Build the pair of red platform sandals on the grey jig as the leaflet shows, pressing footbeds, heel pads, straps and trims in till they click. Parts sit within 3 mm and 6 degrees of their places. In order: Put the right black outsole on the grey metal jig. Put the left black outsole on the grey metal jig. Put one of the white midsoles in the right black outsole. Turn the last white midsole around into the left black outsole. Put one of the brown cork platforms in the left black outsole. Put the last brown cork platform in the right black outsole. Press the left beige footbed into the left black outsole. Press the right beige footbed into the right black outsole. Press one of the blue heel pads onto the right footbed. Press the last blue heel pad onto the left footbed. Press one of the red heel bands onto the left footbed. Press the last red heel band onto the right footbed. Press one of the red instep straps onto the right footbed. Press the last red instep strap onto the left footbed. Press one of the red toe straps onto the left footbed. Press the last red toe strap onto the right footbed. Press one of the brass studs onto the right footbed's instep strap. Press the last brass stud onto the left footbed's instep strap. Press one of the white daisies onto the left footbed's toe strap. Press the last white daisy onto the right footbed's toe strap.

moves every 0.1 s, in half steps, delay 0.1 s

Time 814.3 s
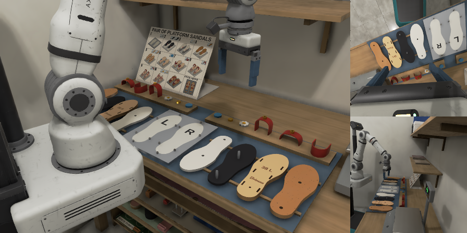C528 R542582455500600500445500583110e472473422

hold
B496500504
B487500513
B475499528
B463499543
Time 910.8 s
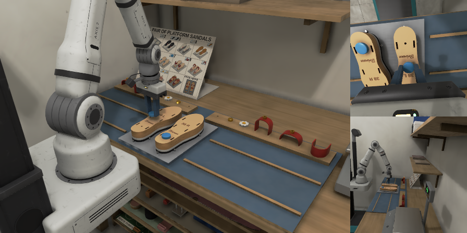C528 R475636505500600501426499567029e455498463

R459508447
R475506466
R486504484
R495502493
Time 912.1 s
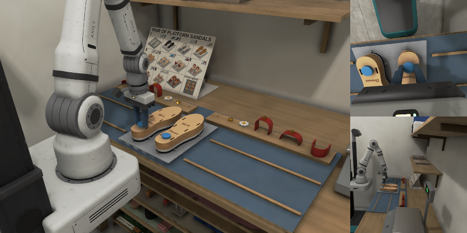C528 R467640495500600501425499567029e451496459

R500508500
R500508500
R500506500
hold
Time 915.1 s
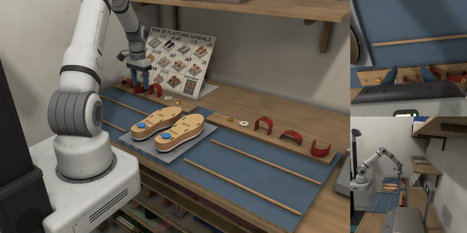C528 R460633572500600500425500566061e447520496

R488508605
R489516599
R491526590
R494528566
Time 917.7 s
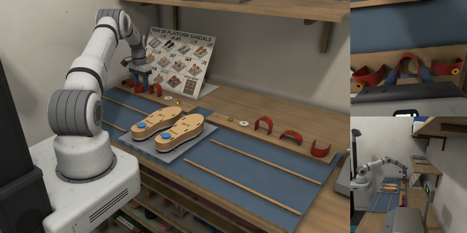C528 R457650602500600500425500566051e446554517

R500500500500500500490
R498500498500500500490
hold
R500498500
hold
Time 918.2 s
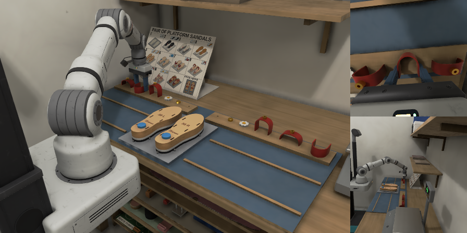C528 R457650601500600500425500566050e446554517

R500500500
hold
hold
R500492500
R500484500
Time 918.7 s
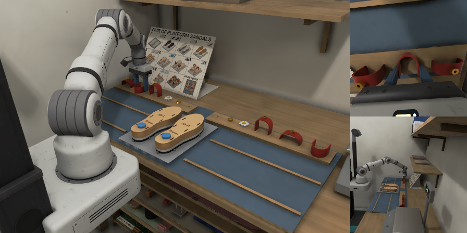C528 R457650601500600500425500566050e446554517

R500470498
R501460496
R500452484
R503448468
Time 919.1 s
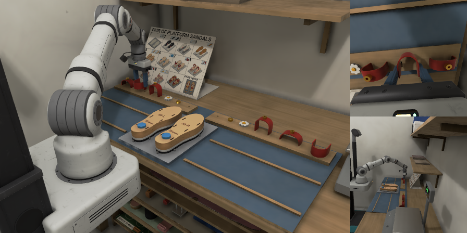C528 R457643601500600500425500566050e446551516

R506450444
R510454423
R510468406
R511482399
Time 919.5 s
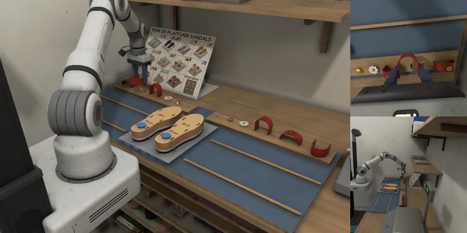C528 R459634588500600501425500566050e446535508

R512492397
R512496397
R512496395
R512498393
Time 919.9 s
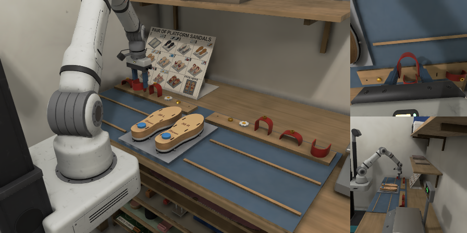C528 R461632566500600501425500566050e447519495

R510498394
R510498394
R512496395
R512496395
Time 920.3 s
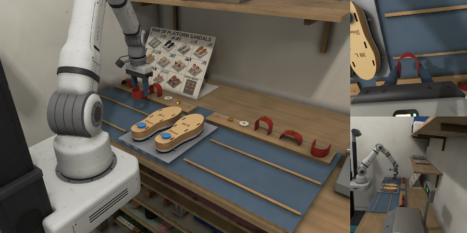C528 R463632544500600501425500566050e448508482

R512498395
R512498397
R512496397498502500500
R512496395
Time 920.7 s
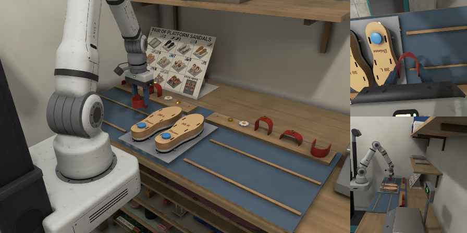C528 R465631522500600501425499566050e449500469

R512500397
R511502403
R508508422
R504516444
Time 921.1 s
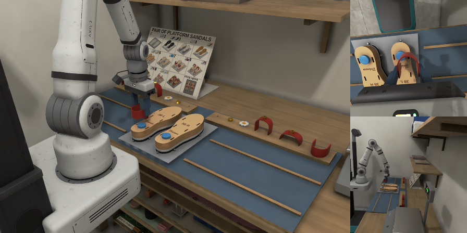C528 R467632501500600500425500567050e448495457

R504520470
R502516488
R500508498
hold
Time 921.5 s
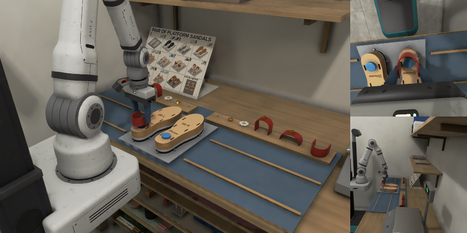C528 R468635495500600500425500567050e450494456

R500500500
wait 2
R500504500502500500500
R500506502
R500510500
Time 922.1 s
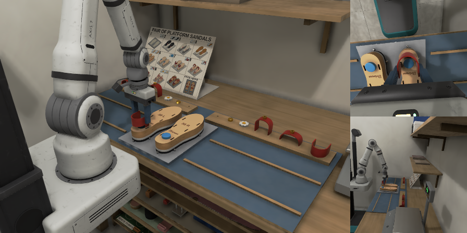C528 R468636496500600500425500567050e450495456

R500510500
R500510500
R500510500
R500510500
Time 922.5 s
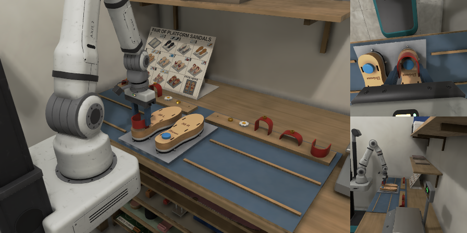C528 R468638496500600501425500567050e451495458

R500512500
R500510500
R500510500
hold
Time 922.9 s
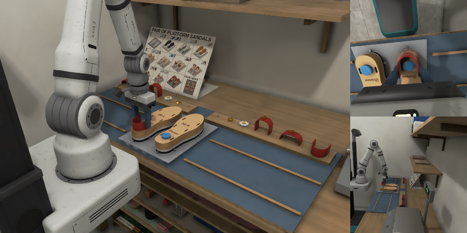C528 R468640496500600500425500567050e452496461

R500508500
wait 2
R500504500
R500502500500500500514
R500500500502500500510
hold
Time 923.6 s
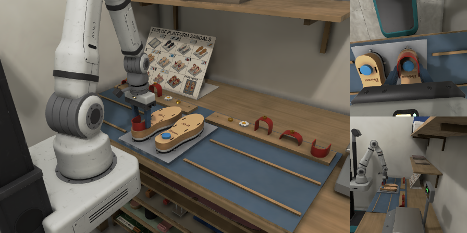C528 R468640496500600500425500567050e452497461

hold
R500498500
R500488500
R500476500
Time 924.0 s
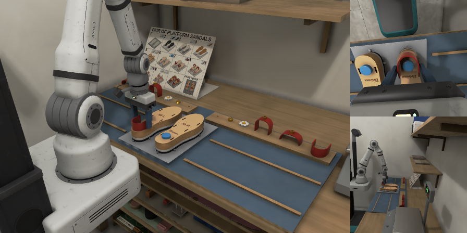C528 R468640496500600501425499567060e452496460

R502456498
R509444497
R529448492
R552464488498500500500
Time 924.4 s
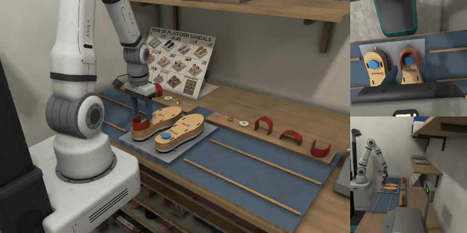C528 R469630495500600501425499567060e448493452

R581486484
R600502481
R609510476
R611512474
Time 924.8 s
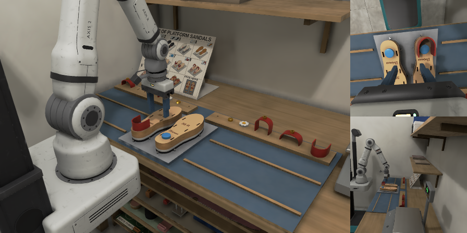C528 R486628491499600501425499567060e453493448

R613510475
R613510477
R613512477
R611512476
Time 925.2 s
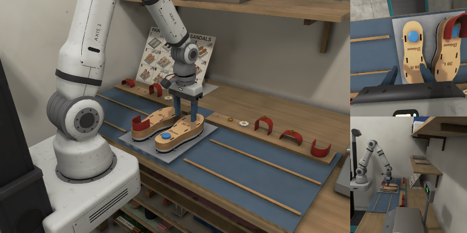C528 R510630486499600501425499567060e465496450

R613512475498500500500
R613512477
R613512477
R611510476
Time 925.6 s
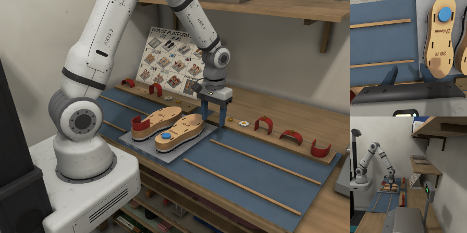C528 R533632481499600500425499567060e479502450

R611510474
R611512476
R613512477
R613510477498498498500
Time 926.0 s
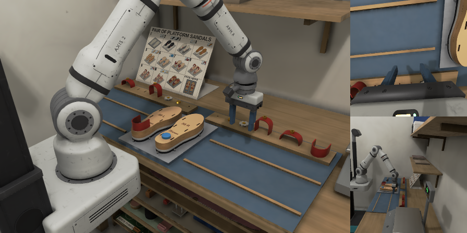C528 R556634475499600500425499567060e493510450

R611510476
R611510476
R611510476
R611510474
